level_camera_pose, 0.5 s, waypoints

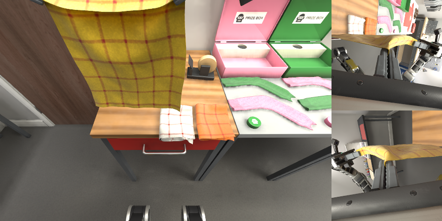R 21 64 281, -83 53 17, 55 83 10, 2. L -199 63 280, 82 53 19, 56 -83 -10, 2. Base. Head 0 52. Camera 1250, 0 79 62, 100 0 0
R505516320417553517555583510002 L450516320582553519556417490002 B500500500 E500500

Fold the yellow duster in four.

R505516321417553517555583510003 L450516321582553519556417490003 B490500500
